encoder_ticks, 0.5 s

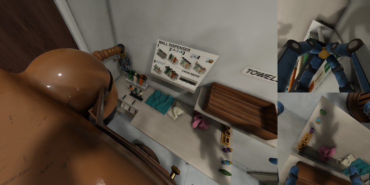R joints 83 74 -70 127 88 -115 -49, 487 -454 469, 0 0 -100, 0 100 0, 195, tips 0 -110 179, 109 0 179, 0 109 179, -109 0 179. L joints 78 76 -97 60 82 -69 -111, 625 814 195, 14 2 -99, 7 100 3, 20, tips 0 20 178, 19 -1 177, -1 -19 177, -21 1 178. Torso joints 510. Base. Head 45 53. Camera 87 53 946, 42 42 -80, 71 -70 0
2991,2888,1251,3490,3052,736,1486,195,0,-110,179,109,0,179,0,109,179,-109,0,179,2938,2911,950,2732,2980,1258,788,20,0,20,178,19,-1,177,-1,-19,177,-21,1,178,510,0,0,2048,2563,2655

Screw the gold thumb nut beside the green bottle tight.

2991,2887,1250,3490,3051,736,1486,195,0,-110,179,109,0,179,0,109,179,-109,0,179,2938,2920,934,2735,2991,1272,270,5,0,10,172,7,1,171,0,-5,169,-5,-1,169,510,0,0,2048,2563,2654
